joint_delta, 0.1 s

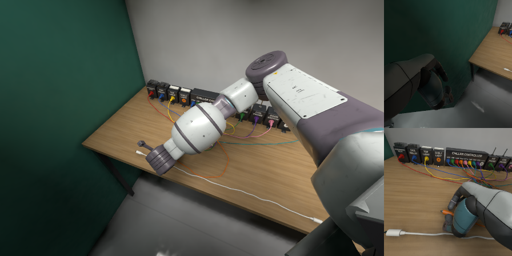R joints 103 34 -122 118 -149 91 -6, 629 -121 2, 38 19 -91, 44 -90 -1, 6, tips 24 40 134, 26 77 135, 9 54 93. L joints 113 87 -66 124 88 -87 51, 539 419 440, -14 -17 -98, -97 -20 17, 6, tips 24 -40 133, 26 -77 135, 9 -54 93. Torso joints 490. Base. Head -27 47. Camera 181 -36 655, 61 -31 -73, -45 -89 0

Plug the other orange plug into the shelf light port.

R494498499494495497502501t500499499i500500500m500500500 L500499500499500500500501t500500500i500500500m500500500 B500500500
